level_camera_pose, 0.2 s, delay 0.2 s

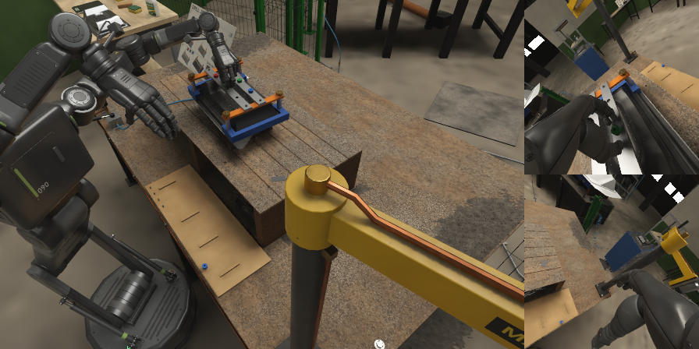R -272 451 595, -1 100 0, 94 0 -33, 96, tips 15 -12 123, 21 106 124, 4 106 125, -13 107 122, -28 104 102. L -178 690 1151, 1 100 -6, -54 6 84, 35, tips 15 -20 124, 24 -70 125, 6 -70 125, -10 -40 63, -22 -40 56. Base. Camera 1090, -4 73 69, 100 5 0
R432613399499600500594500467096t500500500i500500500m500500500r500500500l500500500 L456672538501600494446506584035t500500500i500500500m500500500r500500500l500500500 B500500500

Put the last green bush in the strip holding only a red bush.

L456671538501600494446506584036t501501501i500501500r500500502l500500502
